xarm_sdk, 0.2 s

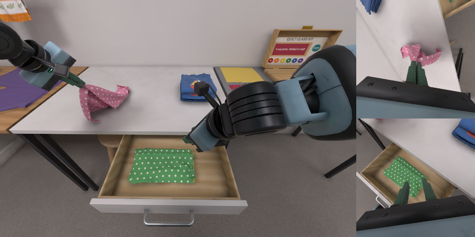R 494 -39 901, 47 38 -80, 74 -66 13, 33. L 644 327 987, 61 -9 -79, -60 60 -53, 2. Base. Head 0 42. Camera 232 0 1200, 74 0 -67, 0 -100 0
right.set_servo_cartesian([494.0, -38.7, 901.0, 171.1, -36.1, 53.7])
right.set_gripper_position(257)
left.set_servo_cartesian([643.9, 326.6, 987.2, -146.2, 18.5, -123.3])
left.set_gripper_position(19)
base.move(0.0, 0.0, 0.0)
head.move(0.0, 42.0)

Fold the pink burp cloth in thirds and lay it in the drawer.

right.set_servo_cartesian([493.9, -38.6, 901.0, 171.1, -36.0, 53.6])
left.set_servo_cartesian([637.3, 317.6, 1000.5, -147.2, 14.4, -119.1])
left.set_gripper_position(0)
base.move(0.2, -0.1, 0.0)
